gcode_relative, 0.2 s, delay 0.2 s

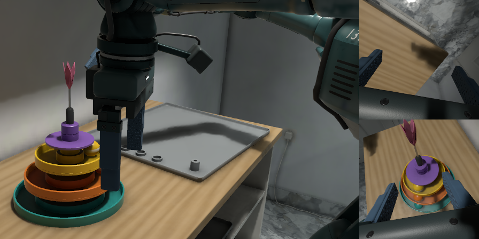R 611 -58 280, 34 69 -65, 90 -44 0, 70. L 454 380 276, 0 0 -100, 0 100 0, 110. Base. Camera 332 883 511, 10 -94 -33, -99 -13 7

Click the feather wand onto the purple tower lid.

M2
